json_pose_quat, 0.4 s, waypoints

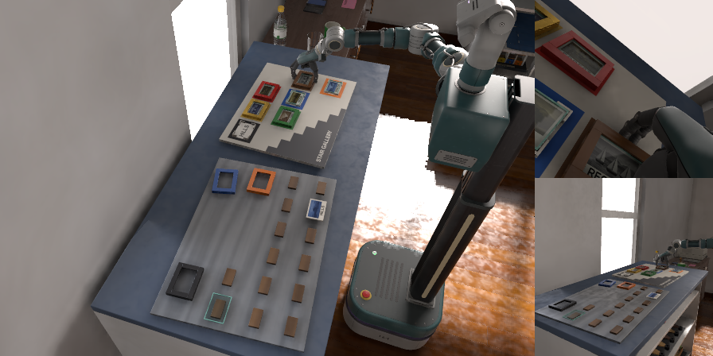R 598 -423 32, -2 -1 -100, 100 -4 -2, 75, tips 15 0 125, 24 90 126, 6 90 125, -10 43 56, -22 41 51. Base. Camera 263 1087 1144, 20 -63 -75, -95 -32 1
{"arm": {"position": [0.598, -0.423, 0.032], "rotation": [0.004, -0.720, -0.694, 0.007], "gripper": 0.075, "thumb": [0.015, 0.000, 0.125], "index": [0.024, 0.090, 0.126], "middle": [0.006, 0.090, 0.125], "ring": [-0.010, 0.043, 0.056], "little": [-0.022, 0.041, 0.051]}, "base": [0.000, 0.000, 0.000]}

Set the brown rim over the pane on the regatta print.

{"arm": {"position": [0.598, -0.422, 0.044], "rotation": [0.002, -0.717, -0.697, 0.003], "gripper": 0.079, "thumb": [0.016, -0.002, 0.124], "index": [0.024, 0.093, 0.126], "middle": [0.006, 0.094, 0.125], "ring": [-0.010, 0.042, 0.058], "little": [-0.022, 0.041, 0.053]}}
